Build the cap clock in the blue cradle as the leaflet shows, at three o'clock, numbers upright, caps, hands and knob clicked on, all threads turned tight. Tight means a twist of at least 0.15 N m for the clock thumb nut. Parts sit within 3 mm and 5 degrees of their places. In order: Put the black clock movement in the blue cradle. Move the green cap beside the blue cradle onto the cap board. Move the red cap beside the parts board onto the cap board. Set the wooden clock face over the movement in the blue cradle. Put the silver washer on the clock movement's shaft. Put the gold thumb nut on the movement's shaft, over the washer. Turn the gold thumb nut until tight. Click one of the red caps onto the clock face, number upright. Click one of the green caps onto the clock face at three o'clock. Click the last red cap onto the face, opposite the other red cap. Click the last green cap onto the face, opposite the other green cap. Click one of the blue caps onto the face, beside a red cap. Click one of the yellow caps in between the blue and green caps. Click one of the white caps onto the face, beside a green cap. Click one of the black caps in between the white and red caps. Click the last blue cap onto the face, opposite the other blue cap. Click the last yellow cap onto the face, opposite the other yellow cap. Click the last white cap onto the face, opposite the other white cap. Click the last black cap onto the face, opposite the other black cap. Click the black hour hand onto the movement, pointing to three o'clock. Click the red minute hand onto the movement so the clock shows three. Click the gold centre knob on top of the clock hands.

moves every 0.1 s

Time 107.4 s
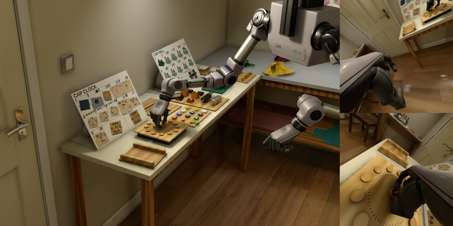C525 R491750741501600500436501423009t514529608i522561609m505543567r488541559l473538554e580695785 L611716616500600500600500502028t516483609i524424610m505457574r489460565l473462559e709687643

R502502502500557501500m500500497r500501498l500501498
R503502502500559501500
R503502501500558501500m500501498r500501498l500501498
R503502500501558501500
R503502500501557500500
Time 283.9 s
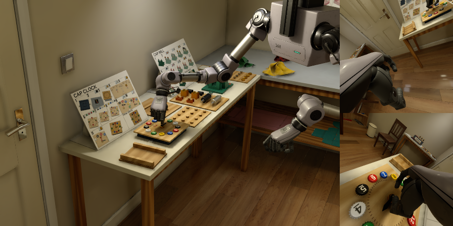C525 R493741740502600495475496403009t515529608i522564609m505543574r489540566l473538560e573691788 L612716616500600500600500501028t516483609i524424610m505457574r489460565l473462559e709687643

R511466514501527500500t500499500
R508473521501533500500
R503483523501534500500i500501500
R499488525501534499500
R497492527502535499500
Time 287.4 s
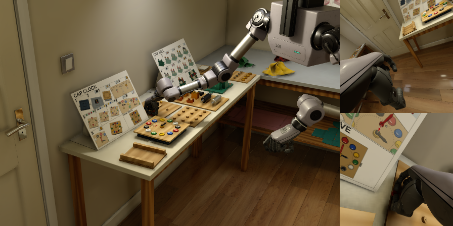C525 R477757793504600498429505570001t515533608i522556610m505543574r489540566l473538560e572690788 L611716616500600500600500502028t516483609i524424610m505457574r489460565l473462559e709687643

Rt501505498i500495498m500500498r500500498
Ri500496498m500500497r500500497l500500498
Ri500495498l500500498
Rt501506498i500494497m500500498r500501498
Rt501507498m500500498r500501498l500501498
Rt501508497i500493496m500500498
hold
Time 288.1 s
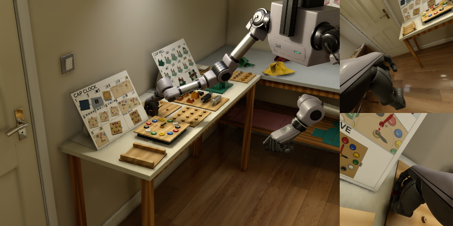C525 R477757793504600498429505570001t515534608i522556610m505543570r489541562l473538556e572690788 L612716616500600500600500502028t516483609i524424610m505457574r489460565l473462559e709687643

Rt501509496i499491495m500501498r500500499l500500499
hold
R501498499t501510496i499490494m500501498r500501498l500500498
R505487495500499500500
R511474490500497500500t502512495i499489493m500500498
R518468480500491500500
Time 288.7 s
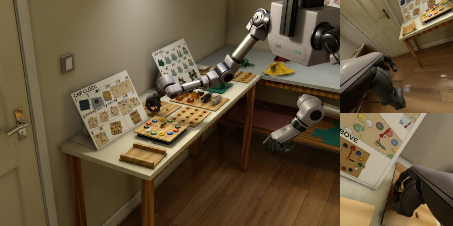C525 R480750790504600498426504567001t515534609i522555610m505544566r488542559l473539553e576692790 L611716616500600500600500501028t516483609i524424610m505457574r489460565l473462559e709687643

R523468468500484500500t502513493i499488492r500500499l500501499
R524472458500477499500
R522478454500472499500t503514492i499487491m500500499r500500498l500501499
R519483452499468499500
R517488452499467499500t503516492i499486491m500500498r500501498l500500499
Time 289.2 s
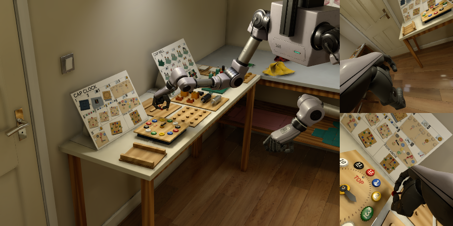C525 R492738768505600500404505526001t515534609i522555610m505544565r488542557l472540552e589699790 L612716616500600500600500502028t516483609i524424610m505457574r489460565l473462559e709687643

R514492453499467500500
R511495453499466500500
R508499456500466500500
R502503459500466500500
R491512469499470500500
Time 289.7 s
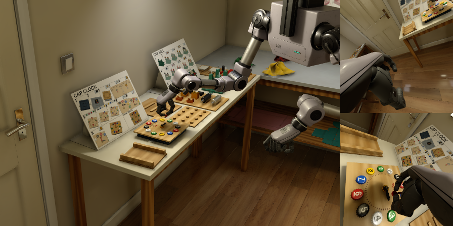C525 R496737745504600504406505466001t515534609i522556610m505544563r488543556l472540551e592701781 L612716616500600500600500502028t516483609i524424610m505457574r489460565l473462559e709687643

R483518478499473500500
R486515489499484500500
R494509496499494500500
R499505500
hold
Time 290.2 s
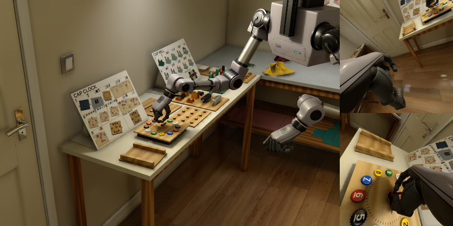C525 R492743741504600504415505448001t515534609i522556610m505544563r488543556l472540551e586698779 L612716616500600500600500502028t516483609i524424610m505457574r489460565l473462559e709687643

hold
hold
hold
R499501500500499500500
R499502501
R499504501500499500500
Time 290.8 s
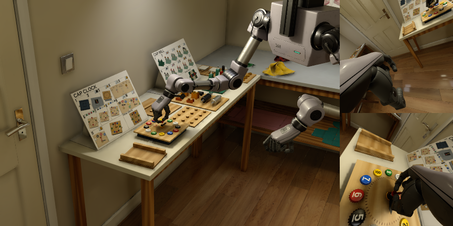C525 R491743741503600504415505448001t515534609i522556610m505544563r488543556l472540551e586698780 L612716616500600500600500502028t516483609i524424610m505457574r489460565l473462559e709687643

R500506500
R500506499
R500506500
R500506500
R500505500
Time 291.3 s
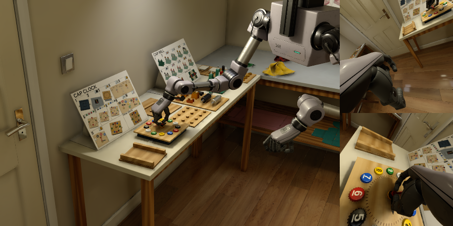C525 R491746741503600504415505447001t515534609i522556610m505544563r488543556l472540551e586698779 L612716616500600500600500502028t516483609i524424610m505457574r489460565l473462559e709687643

R500500500
hold
hold
hold
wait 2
R501500500500501500500
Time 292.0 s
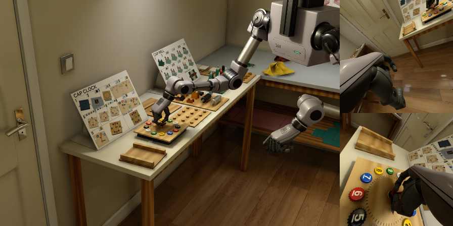C525 R491746741504600504415505447001t515534609i522556610m505544563r488543556l472540551e586698779 L612716616500600500600500502028t516483609i524424610m505457574r489460565l473462559e709687643

R501500500500505500500
R500500500500509500500
R500500500500508500500
hold
hold
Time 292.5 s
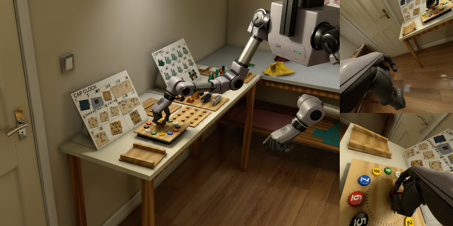C525 R491746741504600503410505456001t515534609i522556610m505544563r488543556l472540551e587698778 L612716616500600500600500502028t516483609i524424610m505457574r489460565l473462559e709687643

R500501500
R500503500
R500505500
R501507500
R501509500
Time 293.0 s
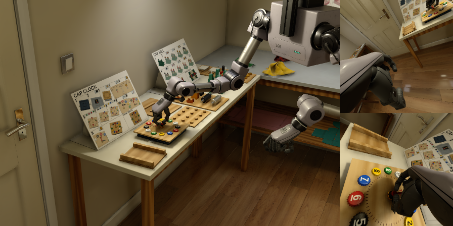C525 R491747741503600503410505456001t514534608i522555610m505544563r488543556l472540551e587698778 L611716616500600500600500501028t516483609i524424610m505457574r489460566l473462559e709687643

R501511500
R502512500
R501500500500500500500
hold
hold
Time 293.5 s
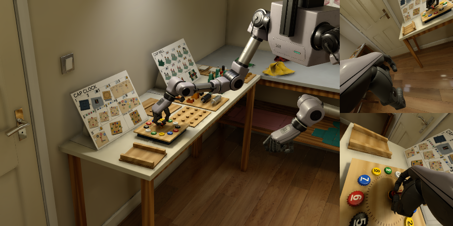C525 R491747741503600503410505456001t514534609i522555610m505544563r488543556l472540551e587698778 L612716616500600500600500502028t516483609i524424610m505457574r489460565l473462559e709687643

Rt503516492i499485490m500501499l500501499
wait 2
Rt503514493i499487491
R501501500t501507497i499494496
Rt500499500i500500501
Ri500501500
hold
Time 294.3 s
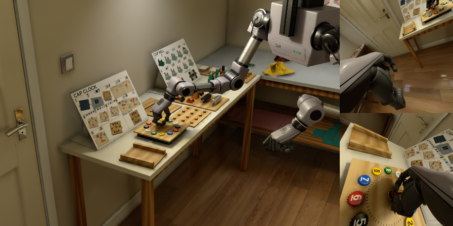C525 R491747741503600503410504456003t514533608i522556610m505545562r488543556l472541551e587698778 L611716616500600500600500502028t516483609i524424610m505457574r489460566l473462559e709687643

Rt500498500i500502499
Rt500497500i500503500
Rt500494500i501507500m500499502r500499501l500499502
Rt501496500i501507500m500498506r500499505l501498505
Rt501499500m500498507r500497507l501497505
Ri500501500m500499507r500498507l500498505
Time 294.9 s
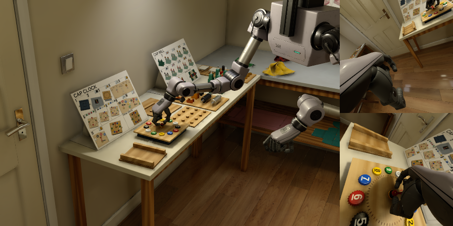C525 R491747741503600503410505456011t515528608i522564610m505543568r488541560l473538555e587698778 L612716616500600500600500502028t516483609i524424610m505457574r489460565l473462559e709687643

Rm500500506r500499505l500499504
Rl500500503
hold
Rm500500501r500500501l500500501
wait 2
R500493508
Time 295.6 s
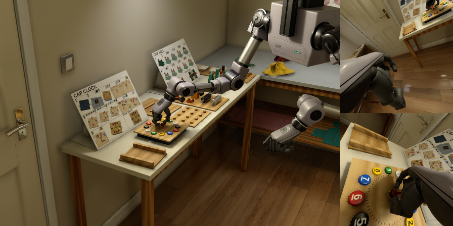C525 R491747741503600503410504456009t515529608i522563610m505543574r489540566l473537559e587698778 L612716616500600500600500502028t516483609i524424610m505457574r489460566l473462559e709687643

R500482520500502500500i500501500
R499480538500504500500
R498486553500506500500
R498493561499506500500t500499500
R499496563499507500500
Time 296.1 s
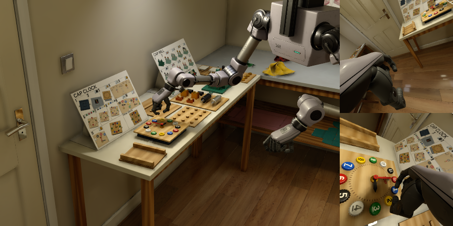C525 R491740762503600502407504463010t515529608i522564610m505543574r489540566l473537559e587697798 L612716616500600500600500501028t516483609i524424610m505457574r489460565l473462559e709687643

R499499562499507501500i500501500
R499500563500507501500
R499502564500507501500
R498503562499506501500
R499504561499506501500
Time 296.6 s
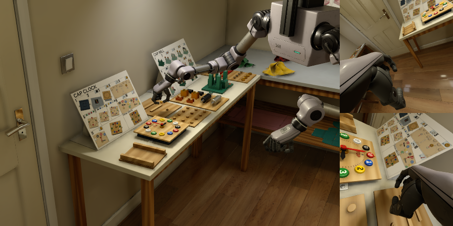C525 R490740796502600501403502475011t515528608i523565610m505543574r489540566l473537559e589685829 L612716616500600500600500501028t516483609i524424610m505457574r489460565l473462559e710687643

R499505561500507501500
R499508560500507501500
R499512561500507501500
R499520559500506501500
R499528552500506501500
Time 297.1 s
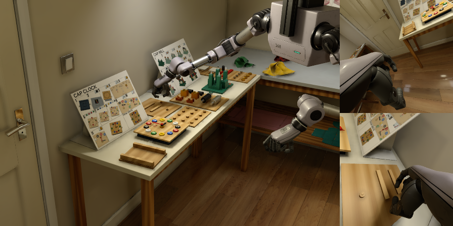C525 R489746828500600500401500486011t515528608i523565610m505543574r489540566l473537559e590672844 L612716616500600500600500501028t516483609i524424610m505457574r489460566l473462559e710687643

R499525532
R500515513500502500500
R500506502
hold
hold
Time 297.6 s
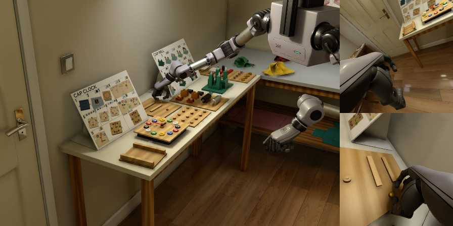C525 R489753837500600500400500490011t515528608i523565610m505543574r489540566l473537559e589675841 L612716616500600500600500502028t516483609i524424610m505457574r489460565l473462559e709687643

hold
R499504499
R499507498
R500510498
R500509500t500502500i500498500
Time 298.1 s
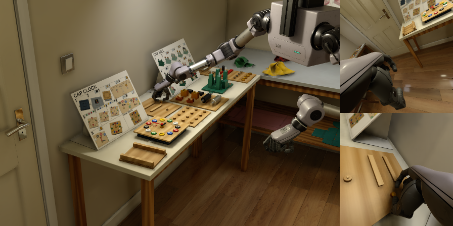C525 R488755836500600500400500490011t515528608i523565610m505543574r489540566l473537559e588677839 L612716616500600500600500502028t516483609i524424610m505457574r489460565l473462559e709687643

R500506500t500505500i499495500
hold
Ri499495500
Rt500502500i499495500
Rt500502500i499495500
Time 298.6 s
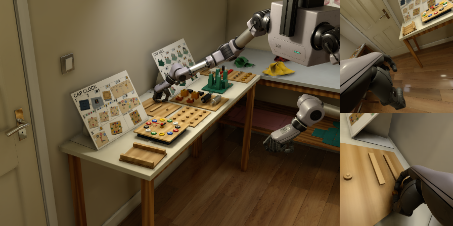C525 R488757836500600500400500490003t515533608i522558610m505543574r489540566l473537559e588678837 L612716616500600500600500502028t516483609i524424610m505457574r489460566l473462559e709687643

Rt500502500i500497500
Rt501501499i500497498
Rt501502498i500496497m500500498r500500498l500500499
Rt501505498i500494497r500500497l500501498
Ri500495498m500500497
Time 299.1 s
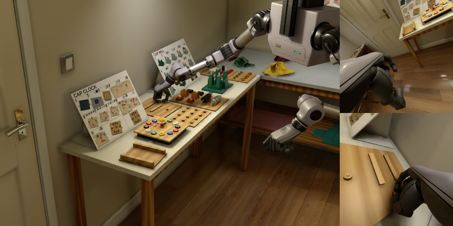C525 R488757836500600500400500490002t515533608i522556609m505543572r489540564l473538558e588678837 L612716616500600500600500502028t516483609i524424610m505457574r489460565l473462559e709687643

Rl500501498
Rt501506497i500495497m500501498r500501498
Rt501507497i500494497m500501498l500500498
hold
Rt501508496i499492496m500500498r500500499
hold
R500500500t501510496i499491495m500500498r500500498l500501499
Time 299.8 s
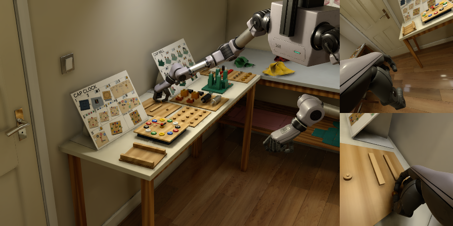C525 R488757836500600500400500490002t515533608i522556610m505544568r489541561l473538555e588678837 L612716616500600500600500502028t516483609i524424610m505457574r489460565l473462559e709687643

R500497499l500501498
R500483494t502509496m500500497r500501497
R500468486t502507496i499493496m500500497l500501498
R501465468t503508496r500501498l500501498
R502471451t503510496i499491495m500501498r500501498l500501498
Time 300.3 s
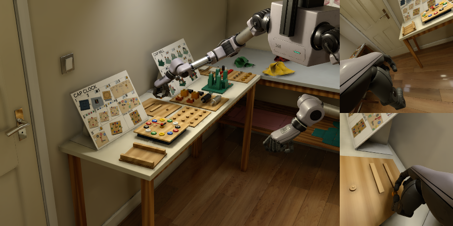C525 R489746830500600501400500490001t514534608i522556610m505544564r488542558l472540552e590673843 L611716616500600500600500501028t516483609i524424610m505457574r489460565l473462559e709687643

R502478440t503511495i499489494
R502484439t503513494i499488493
R501488437t503514493i499487492
R501491436t503515492i499486490
R502494437t504516492i499485490
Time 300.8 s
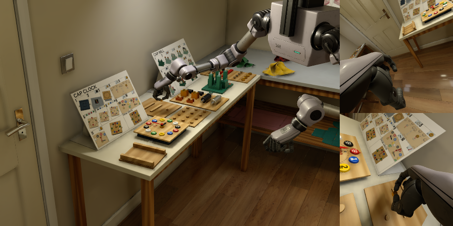C525 R490738801500600500400500491002t514534609i522556610m505545563r488543556l472540551e591686829 L612716616500600500600500502028t516483609i524424610m505457574r489460566l473462559e709687643

R502496437t504514493i499487492m500500499
R502498437i499487491
R501499436t504515493i499486491
R501501436
R502504436t503511495i499490494r500500499l500500499
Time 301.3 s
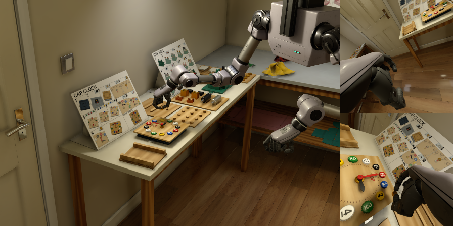C525 R491737764500600500400500490002t514534609i522556610m505545562r488543556l472540551e591699795 L612716616500600499600500502028t516483609i524424610m505457574r489460565l473462559e709687643

R502510437t503507496i500493495
R502515443
R501513466
R501508489
hold
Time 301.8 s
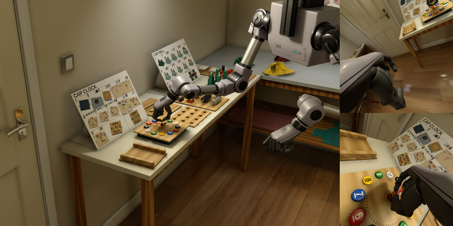C525 R492742741500600500400500490002t515533608i522556610m505545562r488543555l472540550e592700773 L612716616500600500600500502028t516483609i524424610m505457574r489460565l473462559e709687643

R500502502
hold
hold
hold
R500501500
R500503500
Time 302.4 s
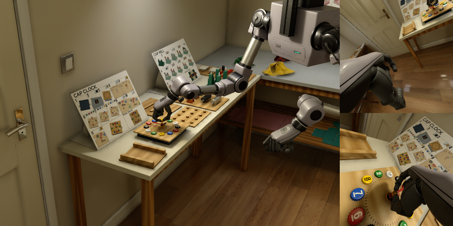C525 R492742741500600500400500490002t515533608i522556610m505545562r488543555l472540550e592700773 L612716616500600500600500502028t516483609i524424610m505457574r489460566l473462559e709687643

R500505500
R500505500
R500505500
R500505500
R500500500t501509496i499492496
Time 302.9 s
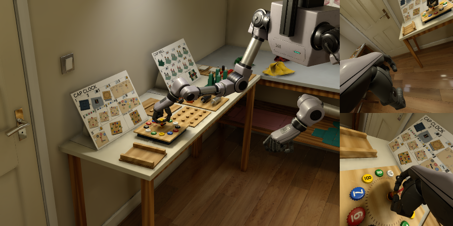C525 R491744741500600500400500490002t515533608i522556609m505545562r488543555l472540550e592700773 L612716616500600500600500502028t516483609i524424610m505457574r489460565l473462559e709687643

hold
Rt502510496
hold
hold
hold
